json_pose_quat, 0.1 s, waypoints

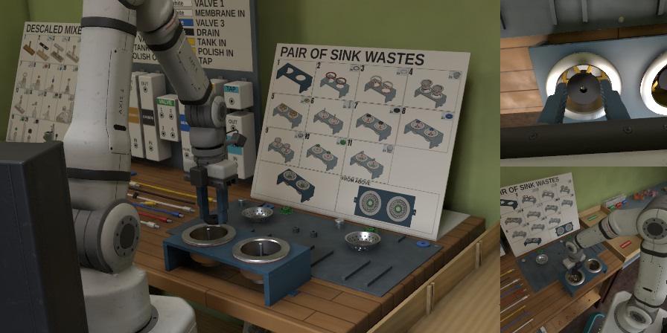R 426 -63 108, 0 0 -100, -40 -92 0, 41. Camera -828 -525 618, 92 27 -29, 27 -96 -5
{"arm": {"position": [0.426, -0.063, 0.108], "rotation": [0.001, 0.979, -0.204, 0.002], "gripper": 0.041}}

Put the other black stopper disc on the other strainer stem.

{"arm": {"position": [0.419, -0.061, 0.107], "rotation": [0.001, 0.979, -0.206, 0.003], "gripper": 0.035}}
